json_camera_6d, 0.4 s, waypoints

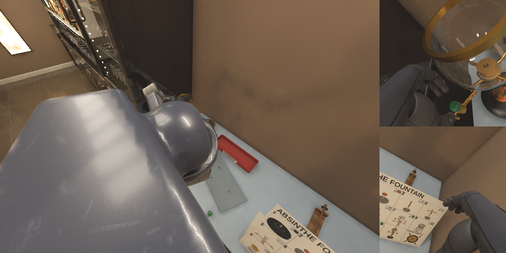R 426 454 229, 0 67 74, 87 -37 34, 96, tips 15 -12 123, 21 106 124, 4 106 125, -13 107 122, -28 104 102. L -137 -111 929, 0 67 74, -37 69 -63, 36, tips 15 -21 124, 24 -72 126, 7 -73 125, -10 -41 64, -22 -39 58. Base. Head 71 48. Camera 900, 0 -67 -74
{"right": {"position": [0.426, 0.454, 0.229], "rotation": [-0.500, -0.640, 0.584, 0.866, -0.369, 0.337], "gripper": 0.096, "thumb": [0.015, -0.012, 0.123], "index": [0.021, 0.106, 0.124], "middle": [0.004, 0.106, 0.125], "ring": [-0.013, 0.107, 0.122], "little": [-0.028, 0.104, 0.102]}, "left": {"position": [-0.137, -0.111, 0.929], "rotation": [0.928, 0.276, -0.248, -0.371, 0.685, -0.627], "gripper": 0.036, "thumb": [0.015, -0.021, 0.124], "index": [0.024, -0.072, 0.126], "middle": [0.007, -0.073, 0.125], "ring": [-0.010, -0.041, 0.064], "little": [-0.022, -0.039, 0.058]}, "base": [0.000, 0.000, 0.000], "head": [1.247, 0.832]}

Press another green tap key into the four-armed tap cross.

{"right": {"position": [0.426, 0.455, 0.228], "rotation": [-0.500, -0.640, 0.583, 0.866, -0.370, 0.336], "gripper": 0.096, "thumb": [0.015, -0.012, 0.123], "index": [0.021, 0.106, 0.124], "middle": [0.004, 0.106, 0.125], "ring": [-0.013, 0.107, 0.122], "little": [-0.028, 0.104, 0.102]}, "left": {"position": [-0.159, -0.131, 0.810], "rotation": [0.997, 0.060, -0.057, -0.083, 0.739, -0.668], "gripper": 0.040, "thumb": [0.015, -0.019, 0.124], "index": [0.024, -0.074, 0.126], "middle": [0.007, -0.075, 0.125], "ring": [-0.010, -0.040, 0.066], "little": [-0.021, -0.039, 0.059]}, "base": [0.000, 0.000, 0.000], "head": [1.247, 0.832]}
